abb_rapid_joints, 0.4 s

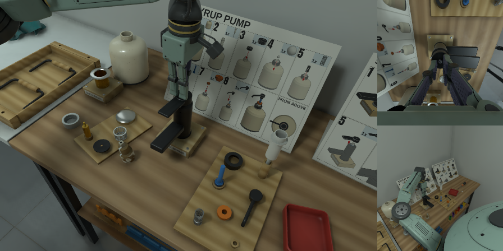R joints -29 114 87 78 -113 -97 -149, 780 -122 184, 0 0 -100, -99 -15 0, 13. Torso joints 621. Camera 384 -428 589, 56 39 -73, 62 -78 5
MoveAbsJ [-29.5,114.3,87.4,77.7,-113.3,-97.4,-149.1], vmax, fine, tool0;
g_MoveTo 12.6;
Set_torso [620.7];

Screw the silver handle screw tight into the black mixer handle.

MoveAbsJ [-28.5,110.7,83.4,76.7,-108.9,-100.6,-103.3], vmax, fine, tool0;
g_MoveTo 0.0;
